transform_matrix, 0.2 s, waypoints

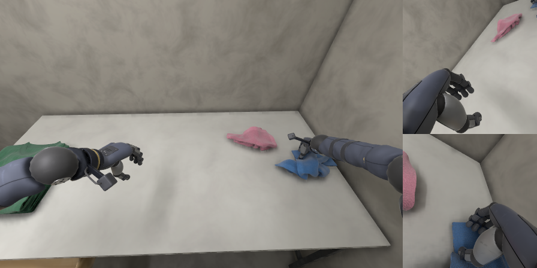R 668 -490 820, 4 -2 -100, 88 -48 4, 40, tips 15 19 124, 21 75 125, 4 74 125, -13 75 122, -28 77 109. L 439 215 1033, 12 -6 -99, -90 42 -13, 39, tips 15 -20 124, 21 -74 125, 4 -74 125, -13 -75 122, -28 -78 109. Base. Head 0 45. Camera 131 0 1494, 71 0 -71, 0 -100 0
right matrix: 0.481 0.876 0.037 0.668 0.877 -0.480 -0.021 -0.490 -0.001 0.043 -0.999 0.820; gripper: 0.040; thumb: 0.015 0.019 0.124; index: 0.021 0.075 0.125; middle: 0.004 0.074 0.125; ring: -0.013 0.075 0.122; little: -0.028 0.077 0.109
left matrix: -0.422 -0.898 0.122 0.439 -0.907 0.418 -0.056 0.215 0.000 -0.134 -0.991 1.033; gripper: 0.039; thumb: 0.015 -0.020 0.124; index: 0.021 -0.074 0.125; middle: 0.004 -0.074 0.125; ring: -0.013 -0.075 0.122; little: -0.028 -0.078 0.109
base: 0.000 0.000 0.000
head: -0.001 0.785

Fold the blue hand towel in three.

right matrix: 0.481 0.876 0.037 0.668 0.877 -0.481 -0.022 -0.490 -0.002 0.043 -0.999 0.811; thumb: 0.014 0.020 0.125; little: -0.028 0.076 0.109
left gripper: 0.040; index: 0.021 -0.075 0.125; ring: -0.013 -0.076 0.122; little: -0.028 -0.077 0.109
